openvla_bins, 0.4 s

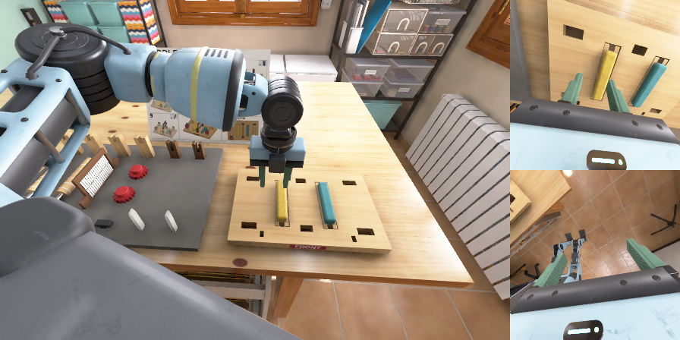R 449 144 143, 0 71 71, 91 29 -29, 110. L 46 28 519, 1 69 72, 100 4 -4, 44. Base. Head 24 45. Camera 473, 0 -71 -71

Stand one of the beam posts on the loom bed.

128 128 128 128 128 128 255 55 96 144 148 129 127 109 128 128 128 128 128
